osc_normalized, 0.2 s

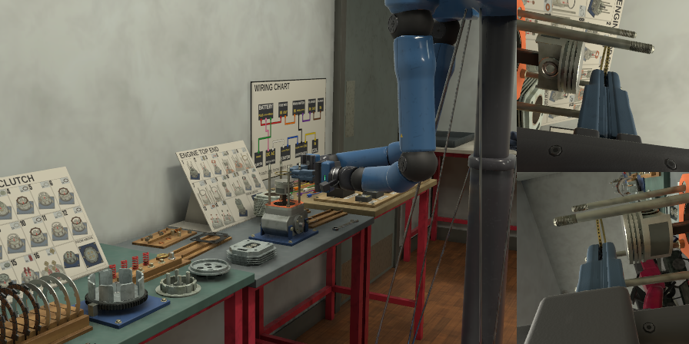R 501 -1 992, 26 97 1, 0 1 -100, 2. L 472 39 992, 100 -1 0, 0 0 100, 2. Base. Camera -329 1968 1349, 43 -89 -17, -90 -44 0

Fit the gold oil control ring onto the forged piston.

[0.014, -0.016, -0.014, -0.002, -0.002, 0.058, 1.00, -0.013, 0.019, -0.011, 0.000, 0.000, -0.071, 1.00, 0.000, 0.000, 0.000]
